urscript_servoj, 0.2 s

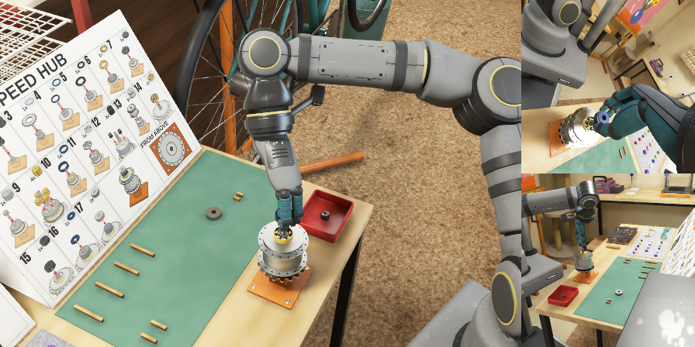R joints -138 -55 -86 86 -18 100 -94, 375 138 152, 0 0 -100, -84 55 0, 19, tips 13 23 105, 20 54 105, 5 54 105. Torso joints 441. Camera 14 538 722, 53 -51 -68, -69 -72 1
servoj([-2.4103, -0.9659, -1.4988, 1.5046, -0.3224, 1.7463, -1.6448])
rq_move(196)
set_thumb([0.013, 0.023, 0.105])
set_index([0.020, 0.054, 0.105])
set_middle([0.005, 0.054, 0.105])
set_torso([0.441])

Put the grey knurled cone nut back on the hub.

servoj([-2.4107, -0.9681, -1.5006, 1.5082, -0.3233, 1.7421, -1.6447])
rq_move(243)
set_thumb([0.014, 0.035, 0.101])
set_index([0.019, 0.047, 0.103])
set_middle([0.005, 0.050, 0.103])
